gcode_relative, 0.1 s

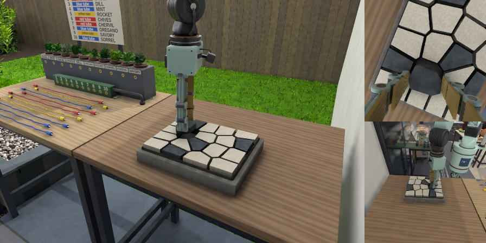R 621 -438 112, 0 1 -100, -96 -29 0, 68. Camera -16 -826 472, 76 48 -44, 53 -85 -2

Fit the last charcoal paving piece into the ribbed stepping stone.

G91 G1 X0.2 Y-2.1 Z-0.3 A0.0 B0.0 C0.0 S58.5
